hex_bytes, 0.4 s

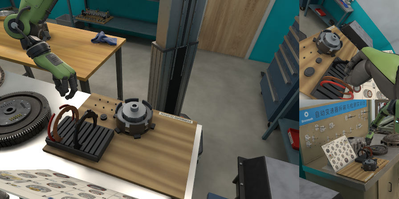R -249 420 482, -5 98 -17, 95 0 -30, 8, tips 15 35 125, 23 58 126, 6 58 125, -10 41 66. Base. Camera 617, 5 66 75, 100 -7 0

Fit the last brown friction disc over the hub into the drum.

80C8238F980F6DB81AEA88008008008008008008008008008008008008008007FD
